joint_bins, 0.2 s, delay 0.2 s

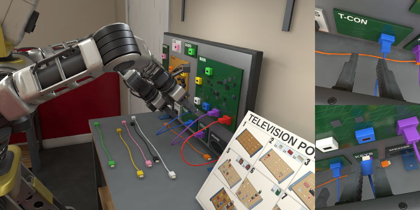R joints 119 20 -125 92 -112 52 -95, 611 -93 198, 71 -1 -71, -1 -100 1, 17. L joints 103 15 -117 90 -126 59 -86, 597 35 127, 71 -1 -70, 0 -100 1, 30. Torso joints 389. Base. Camera 192 -853 524, 33 88 -35, 94 -35 1

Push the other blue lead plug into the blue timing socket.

128 128 129 125 133 127 122 0 128 128 128 128 128 128 128 69 128 128 128 128
